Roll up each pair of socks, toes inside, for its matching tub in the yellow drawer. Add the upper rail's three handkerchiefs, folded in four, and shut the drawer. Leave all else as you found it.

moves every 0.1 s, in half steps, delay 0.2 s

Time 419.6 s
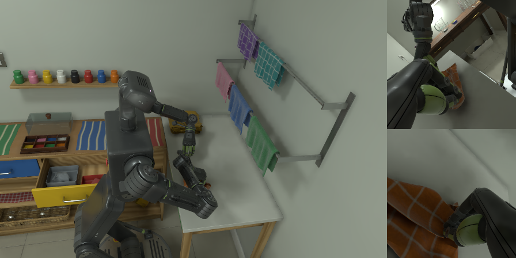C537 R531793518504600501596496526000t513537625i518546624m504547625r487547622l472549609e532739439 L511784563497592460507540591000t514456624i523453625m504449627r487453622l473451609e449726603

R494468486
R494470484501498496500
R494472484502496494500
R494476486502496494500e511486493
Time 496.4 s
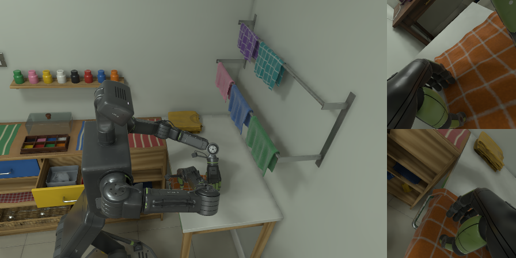C537 R507786508500600503481497598033t515523625i521571626m504571625r487571622l472573610e528704417 L547795514500600500489501599055t515488624i522419625m503419625r487418622l473416610e476732554

hold
L499502498
Lm501499500
hold
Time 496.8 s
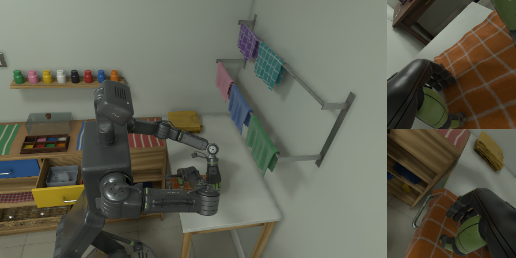C537 R507786508500600503481497598033t515523625i521571626m504571625r487571622l472573610e528704417 L547796514501600499489501599055t515489624i522419625m504419625r487418622l473416610e476732554

hold
L498502499m500499501
L502502501t499499501
L506502500i499499501
L513502499i499499500
L515502500
L515500500m499499500
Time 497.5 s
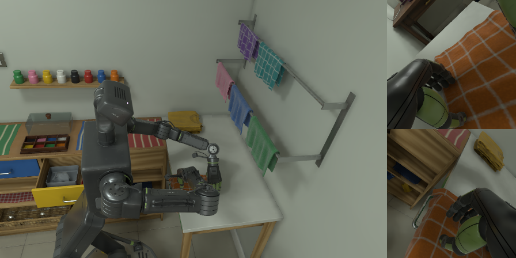C537 R507786508500600503481497598033t515523625i521571626m504571625r487571622l472573610e528704417 L548796514501600499489501599055t515488625i521418625m504418625r487418622l473416610e477732553

L514500502
L516500502t499499499
L515500500
L515500500t499500499
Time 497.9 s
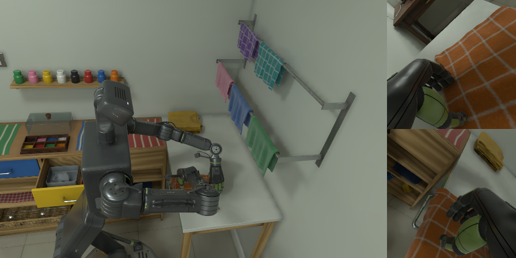C537 R507786508500600503481497598033t515523625i521571626m504571625r487571622l472573610e528704417 L551796514500600499489501599055t515488625i521418625m504418625r487418622l473416610e480731550

L514500502
L512500501
L511500499
L508500500
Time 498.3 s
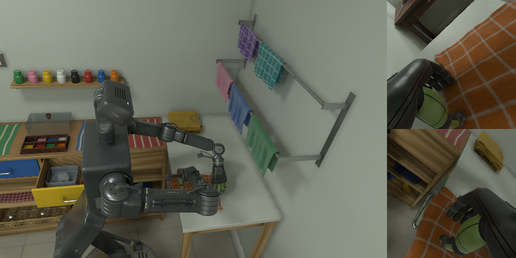C537 R507786508500600503481497598033t515523625i521571626m504571625r487571622l472573610e528704417 L555796514500600499489501599055t515488624i521418625m504418625r487418622l473416610e484730545

hold
L500498500t500501501m500500501
hold
hold
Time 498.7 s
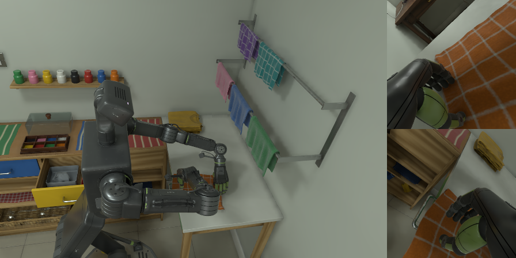C537 R507786508500600503481497598033t515523625i521571626m504571625r487571622l472573610e528704417 L557796515500600499489501599055t515488624i521418625m504418625r487418622l473416610e486729543

hold
R496498501t500499500i500501500m500501500r500501500l500502500
R493498502t500495500i500505500m500505500r500505500l500505500 Lm501500500
R491500504 Lt500500499
R488504505t500496500i500504500m500504500r501504500l500504500 L496500499
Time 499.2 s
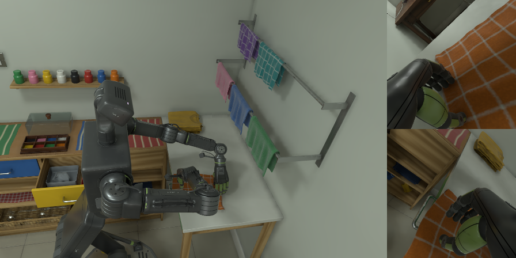C537 R507786508500600503481497598034t515522625i521571626m504572625r487572622l472574610e528704417 L557796515501600499489501599056t515489625i521418625m504418626r487418622l473416610e486729542

R488506507498500499500t500495500i500504500m500504500r501504500l500504500
R486510507i500504500m500504500r500504500l500504500 Lm500501500
R488518505t500494500i500505500m500505500r500505500l500505500
R491526502t500496500 Lm499500500
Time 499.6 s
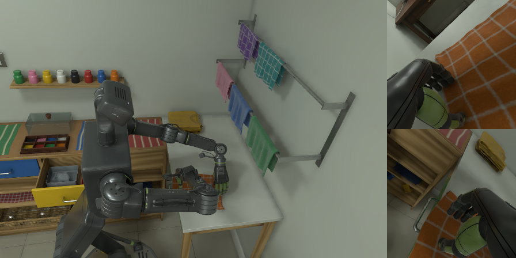C537 R505787509500600502481498598046t515516625i521577626m504578626r488578622l472580610e528705419 L557796515501600499489501599056t515489624i521418625m505418625r487418622l473416610e486729543

R494528500500498500500
R496526499r500501500
R498520499500500500500
R499514498
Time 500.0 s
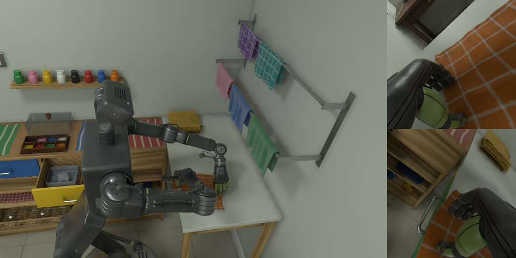C537 R504793510500600502481498598055t515512625i521581626m504582626r488582622l472584610e526709421 L557796515501600499489501599056t515489624i521418625m504418625r487418622l473416610e486729543

R499506498
hold
hold
hold
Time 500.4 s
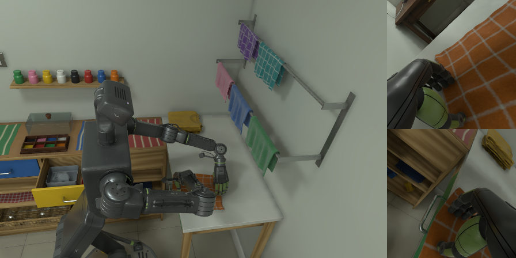C537 R503796510500600502481498598055t515512625i521581626m504582626r488582622l472584610e526712422 L557796515501600499489501599056t515489624i521418625m504418625r487418622l473416610e486729543

hold
R499500498 L499500498
R499502498 Lm500501500
R499504498
L498502499
R498502499 Lt500499501
R498502499 L496500499m500500501
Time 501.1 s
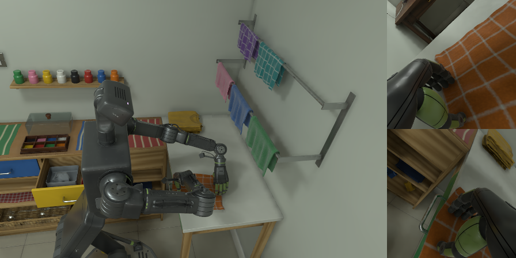C537 R504797510500600502481498598055t515512625i521581626m504582626r488582622l472584610e525712422 L557796515501600499489501599056t515489624i521418625m504418625r487418622l473416610e486729542

hold
R499502498
Rt501501500
hold
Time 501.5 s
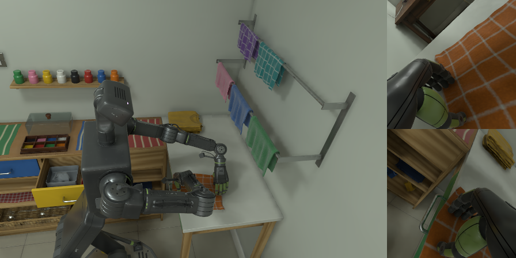C537 R503797510500600502481498598056t515511624i521581626m504582626r488582622l472584610e525712422 L557796515501600499489501599055t515488625i521418625m504418625r487418622l473416610e486729542

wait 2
Rt501502500
hold
Lm500499500
hold
Rt500506500i500495500m500495500r500495500l500496500 Lt500496500i500505500m500505500r500505500l500503500
Rt500505500
Rt500505500i500494500m500495500r500495500 Lt500495500i500505500m500505500r500505500l500503500
Rt500505500i500493500m500494500r500495500l500497500 Li500505500m500505500r500505500l500503500
Ri500493500m500494500r500495500l500497500 Lt500496500m500505500r500505500
Rt501505500i500493500m500494500r500495500l500497500 Lt500495500i501505500m500505500r500505500l500503500
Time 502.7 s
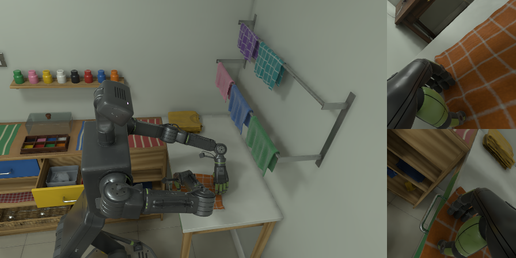C537 R503797510500600502481498598048t514514624i521576626m504577626r488577622l472580610e525712422 L557796515501600500489500599049t515486625i521423625m504423625r487423622l473419610e486729542

R499500498t501505500i500493500m500494500r500495500l500497500 Li501504500m500505500r500505500l500503500
Rt501505500i500493500m500494500r500495500l500497500 L497500497t500494499i500504500m500505500r500505500
Rt500505500i500492499m500494500r500495500l500496500 Lt500494499i500504500m500505500r500505500l500503500
Rt500505500i500492499m500494500r500494500l500496500 Lt500494500i500504500m500505500r500505500l500503500
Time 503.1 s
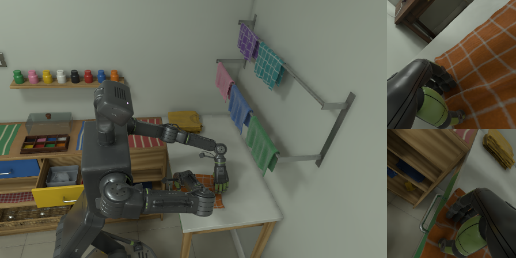C537 R503797510500600502481498598036t515518624i521568626m504569626r488571622l472577610e525712422 L557796515501600500489500599041t515484625i521429625m504429625r487429622l473423610e486729542

Rt500506500i500493500m500494500r500495500l501496500 Lt500495500i500504500m500505500r500505500
Rt500506500i500495500m500494500r500494500l501495500 Lt500496500i500504500m500505500r500505500l499503500
R498502499t500506500i500494500m500494500r500494500l500495500 Lt500495500i500504500m500505500r500505500l500503500
Rt500506500i500494500m500494500r500494500l500495500 Lt500495500i500504500m500505500r500505500l500504500
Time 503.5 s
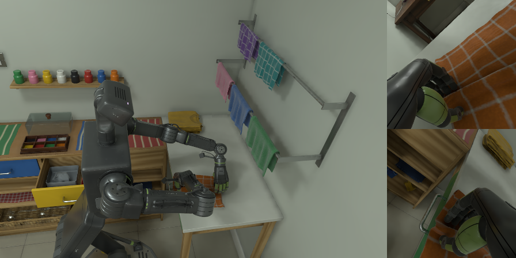C537 R504797510500600502481498598023t515522625i521558626m504561626r488564622l472572610e525712422 L557796515501600500489501599029t515478624i521433625m504435625r487435622l473426610e486729543

Rt500507500i500494500m500494500r500494500l500494500 L499502498t500495500i500504500m500505500r500505500l500505500
Rt501507499i500493498m500494499r500494500l500494499 Lt500494500i500504500m500505500r500506500l500505500
Rt501507499m500494499r500494500l500494499 L497500497t500494500i500504500m500505500r500506500l500506500
R499500498t501507500m500494500r500494500l500494500 Lt500494500i500504500m500505500r500506500l500506500
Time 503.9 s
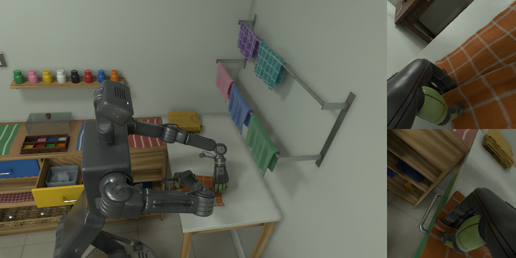C537 R504797510500600502481498598010t514528625i521552626m504554626r488557622l472565610e525712422 L557796515501600500489500599019t515474625i521439625m504441625r487442622l473431610e486729542

R497500497r500494499 Lt500494500i500505500m500505500r500506500l500506500
Rt501507498i500499499m500498499l500490500 Lt500493500i500505500m500505500r500506500l500506500
Rt501517495i499494498m501495497 Lt500493500i500505500m500505500l500506500
Rt502524491i499490496m501493496 Lt500493500i500505500m500505500l500506499
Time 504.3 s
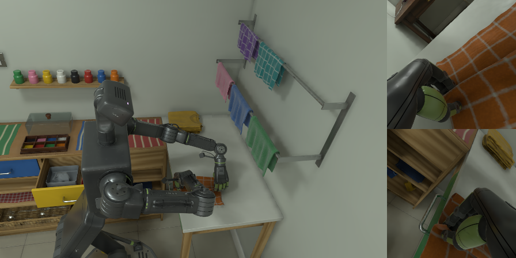C537 R504797510500600502481498598000t515532625i521546624m504548626r488549622l472558609e525712422 L557796515501600500489500599008t515468625i521444625m504447625r487449622l472438610e486729543

R499502498t503525490 Lt501492499i500505499l500506499
Rt502525491 Lt501490499i500506499l500506500
Ri495492496m501492496 Lt501490497i500503499m500503498l500505500
L497500497t502482494i499507498m501505497l501503500
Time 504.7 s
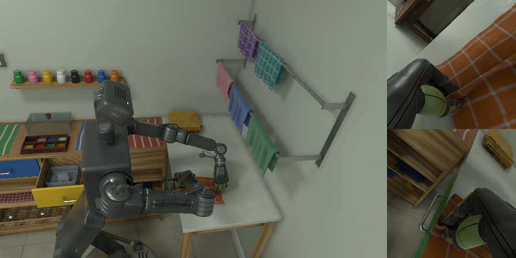C537 R504797510500600502481498598000t515533625i525544624m504549626r488547621l472549609e525712422 L557795515501600500489500599000t514464626i521449626m504452626r487453622l472446609e486729543

Lt503474490i498511495m501507496
Lt503473489i498513495m501508496
L498500499
hold
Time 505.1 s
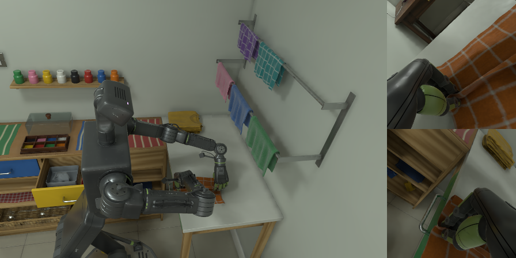C537 R504797510500600502481498598000t515533625i523545624m504549626r488547621l472549609e525712422 L557795515501600500489500599000t515462626i521450626m504452626r487453622l472451609e486729543

hold
hold
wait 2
R497490497 L497490497
R497478497 L494478498
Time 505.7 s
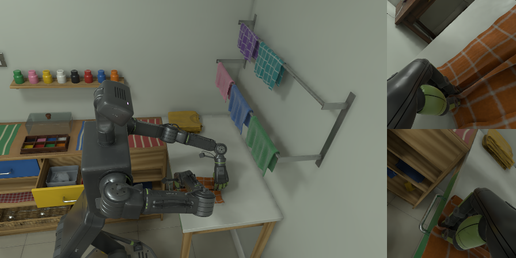C537 R504797510500600502481498598000t515533625i523545624m504549626r488547621l472549609e525712422 L557795515500600499489501599000t515462625i521450625m504452626r487453622l473451609e486729542

R496464499 L492464498
R495454497 L492452498
R491448496 L491446496500498500500
R491448494 L491446494
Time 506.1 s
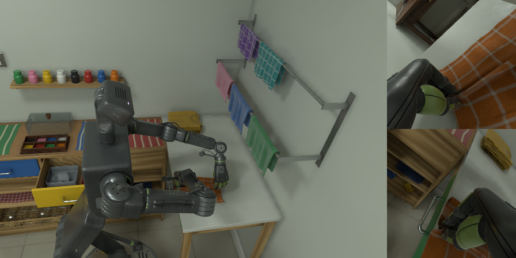C537 R503793510499600502481498598000t515533625i523544624m504549626r488547621l472549609e526710421 L557792515500600500489500599000t515462625i521450625m504452626r487453622l473451609e485728546

R492450492 L491448494498498501500
R492450490 L491450494
R489450487e506468485 L491450494498498499500
R489450485502500501500e505464487 L492450492
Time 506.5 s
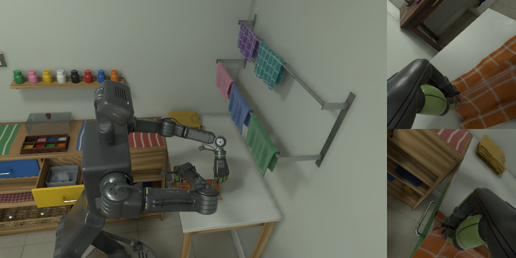C537 R502782509500600502481498598000t515533625i523544624m504549626r488547621l472549609e528704418 L555781514500600499488501599000t515462625i521450625m504452626r487453622l473451609e482725552

R489452485 L490450491500498500500e498482516
R488454482 L488452491499498502500e498480514
R490450481502500501500 L493450488498498499500
R492456475 L491456485498498499500
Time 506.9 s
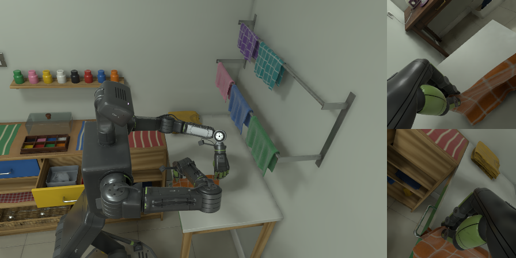C537 R500772507499600503481497598000t515533625i523544624m504549626r488547621l472549609e529696415 L553771513500600499486501599000t515462625i521450625m504452626r487453622l473451609e481723556

R495458472502500501500 L494454484498496499500
R493460469504500501500 L493458480
R493464469 L493464480498498501500
R495470470502500501500 L495468480
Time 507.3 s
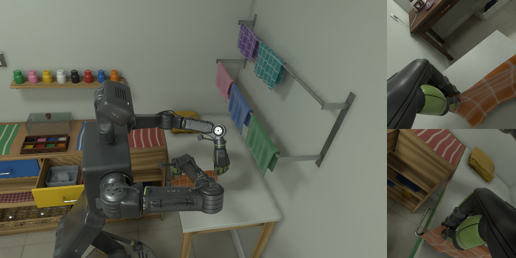C537 R499762502499600504481496598000t515533625i523544624m504549626r488547621l472549609e530690409 L552761510501600497484503599000t515462625i521450625m504452626r487453622l473451609e480719559

R496476476 L496476484500498500500
R496484483 L497482489
R498490491 L497490495
L499496498498500499500
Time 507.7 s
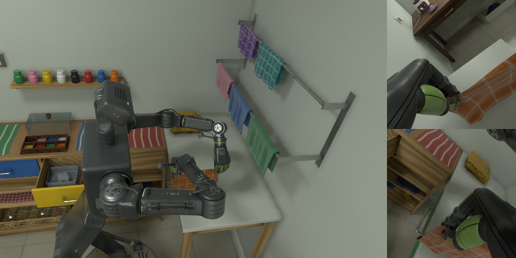C537 R498755497499600506481494598000t515533625i523544624m504549626r488547621l472549609e530686402 L551754506500600497483503598000t515462625i521450625m504452626r487453622l473451609e481717559

L499498498
hold
hold
R497500497502500501500
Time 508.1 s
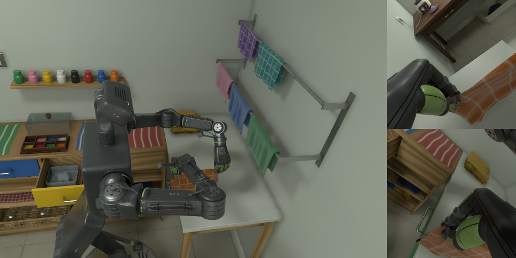C537 R499754496499600506481494598000t515533625i523544624m504549626r488547621l472549609e529686401 L551753506500600496483504598000t515462625i521450625m504452626r487453622l473451609e481717559

hold
hold
hold
hold
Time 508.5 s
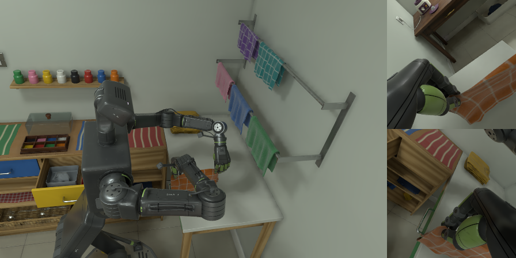C537 R498755496499600507481493598000t515533625i523544624m504549626r488547621l472549609e530686401 L551753506500600496483504598000t515462625i521450625m504452626r487453622l473451609e481717559

hold
hold
hold
hold
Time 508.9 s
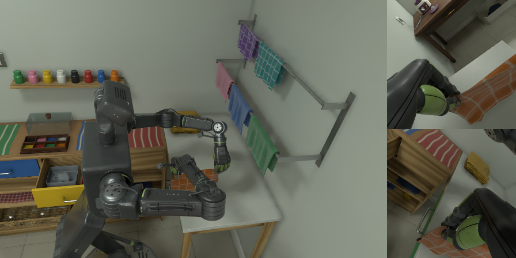C537 R498755496499600507481493598000t515533625i523544624m504549626r488547621l472549609e530686401 L551753506500600496483504598000t515462625i521450625m504452626r487453622l473451609e481717559

R499508498 L499508498
R501518496502500501500 L501518496502498501500
R504530491504502501500 L502530492
R506540485506502502500 L505536489501498498500
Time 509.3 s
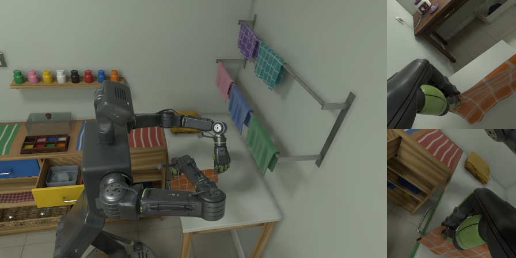C537 R498756496499600507481493598000t515533625i523544624m504549626r488547621l472549609e530687401 L551755506500600496482504598000t515462625i521450625m504452626r487453622l473451609e481717559

R505542481508500502500 L505540483
R504538476508500500500 L502538476502500499500
R504534470510500501500 L504532470505500497500
R503530464512500501500 L503528464507500496500e511504480
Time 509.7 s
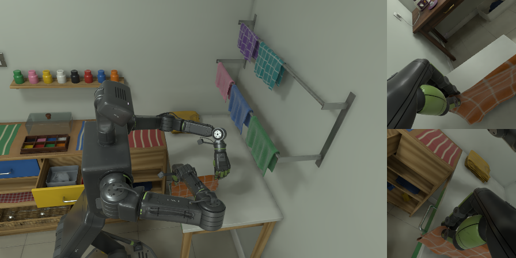C537 R500764493497599512482488598000t515533625i523544624m504549626r488547621l472549609e530694396 L552763503501600497481503598000t515462625i521450625m504452626r487453622l473451609e481721556

R504526460512500503500 L504526462507500496500
R504526460512500503500 L504524460507500496500
R506526460512500501500 L504526462507498496500
R506526462512500501500 L504524462507500496500
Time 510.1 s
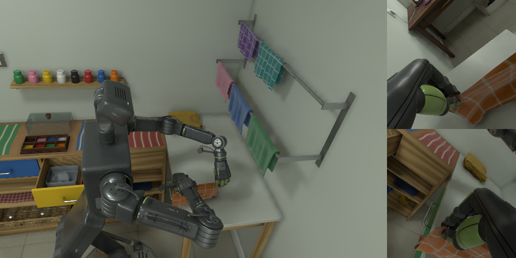C537 R501771485496598520482480596000t515533625i523544624m504549626r488547621l472549609e527702386 L554770496503600502481499598000t515462625i521450625m504452626r487453622l473451609e483723552

R504526462512500503500 L506524462507500496500
R504526462512500503500 L506524462507500496500
R506526460512500503500 L504524460509498496500
R506526460512500503500 L504524462509498496500
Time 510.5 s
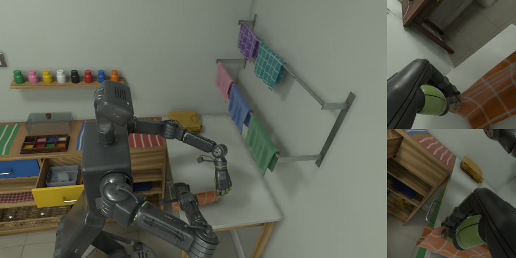C537 R503777477494596529483470594000t515533625i523544624m504549626r488547621l472549609e523705375 L556776488506600507481494598000t515461625i521450626m504452626r487453622l473451609e486725546

R506526462512500501500 L506522462510500494500
R506524462512500501500 L504522462510500494500
R504524460512500503500 L504520460507498496500
R504522460512498503500e494500490 L504520460509498496500
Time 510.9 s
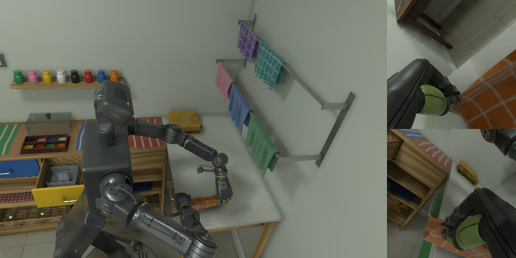C537 R505783469493592538483461591000t515533625i523544624m504549626r488547621l472549609e521703370 L557781479509599515480487597000t515461625i521450626m504452626r487453622l473451609e489726539

R506522460512498503500e490508483 L504520460509500496500
R505522458512500503500e484516475 L505518458509500496500
R505518458512500501500e482518475 L505518458509498496500
R505518458512500501500e482518475 L505516458509498496500e518490447
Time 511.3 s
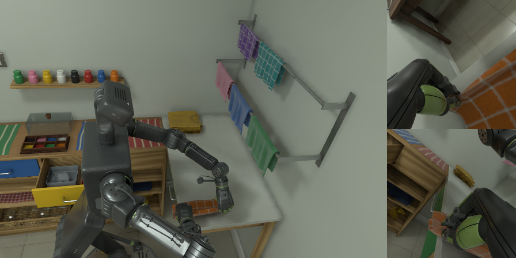C537 R506788460491588546484453587000t515533625i523544624m504549626r488547621l472549609e519703366 L559786470511597522479481596000t515461625i521450626m504452626r487453622l473451609e492727531

R507516458510500503500e479518476 L507514458509498496500e518482445
R506516460510500503500e479518476 L507512458509498496500e517480442
R506514462508500502500e481516478 L504512462509500498500
R505510466506500502500e480518480 L505508466507500498500
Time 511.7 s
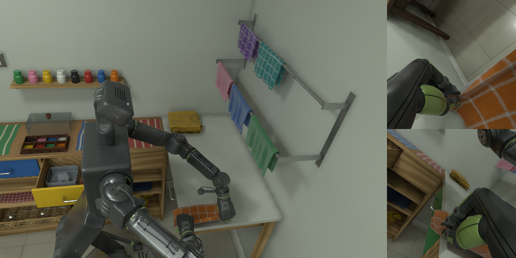C537 R508792450490584554485445582000t515533625i523544624m504549626r488547621l472549609e515707359 L561790461512595529477474594000t515461625i521450626m504452626r487453622l473451609e495725520

R503506474504500501500e484512483 L503506474507498498500
R501504482504500501500e488508489 L501502482505498497500
R500502492
L498498501
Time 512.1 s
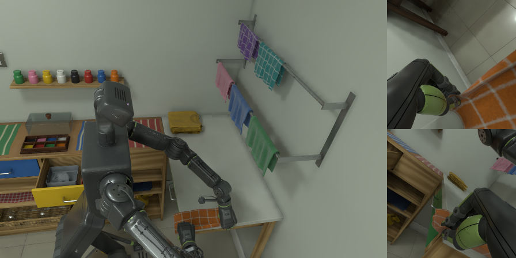C537 R509794443489581558485441579000t514533625i523544624m504549626r488547621l472549609e510710355 L562793454513593534476469592000t515461625i521450626m504452626r487453622l473451609e497723509

hold
hold
hold
hold
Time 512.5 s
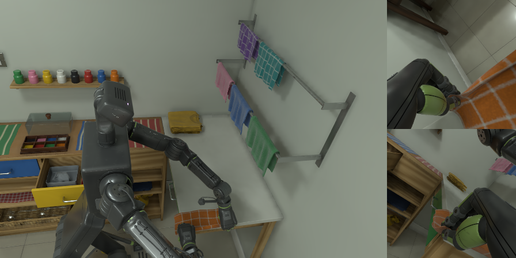C537 R510795443488580558485440579000t514533625i523544624m504549626r488547621l472549609e510711354 L562793453514593535475469592000t515461625i521450626m504452626r487453622l473451609e497723507

hold
R497498503 L497498503
hold
hold
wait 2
